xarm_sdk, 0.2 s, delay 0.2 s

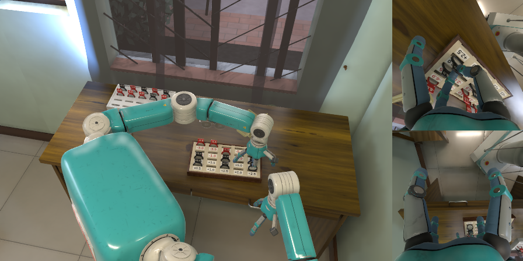R 397 -278 181, 0 0 -100, 0 100 0, 126, tips 0 -73 123, 72 0 123, 0 72 123, -72 0 123. L 554 -15 81, 0 0 -100, -63 -78 0, 0, tips 0 6 123, 75 0 122, 0 -6 123, -76 0 122. Base. Camera -80 -592 1197, 35 56 -75, 85 -53 0
right.set_servo_cartesian([397.0, -277.5, 181.4, 180.0, -0.1, 180.0])
right.set_gripper_position(850)
right.move_thumb(0.0, -72.6, 123.2)
right.move_index(72.4, 0.0, 123.3)
right.move_middle(0.0, 72.4, 123.3)
right.move_ring(-72.4, 0.0, 123.3)
left.set_servo_cartesian([553.6, -15.1, 81.5, -179.9, 0.3, -38.8])
left.set_gripper_position(0)
left.move_thumb(0.0, 6.5, 122.8)
left.move_index(75.5, 0.0, 121.5)
left.move_middle(0.0, -6.4, 123.2)
left.move_ring(-75.7, 0.0, 121.9)
base.move(0.0, 0.0, 0.0)

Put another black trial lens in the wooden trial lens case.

right.move_index(72.3, 0.0, 123.3)
left.set_servo_cartesian([553.8, -15.1, 71.0, -179.9, 0.3, -38.8])
left.move_thumb(0.0, 0.0, 118.8)
left.move_index(75.6, 0.0, 121.4)
left.move_middle(0.0, 3.9, 116.9)
left.move_ring(-76.5, 0.0, 122.0)
base.move(-0.3, 0.0, 0.0)
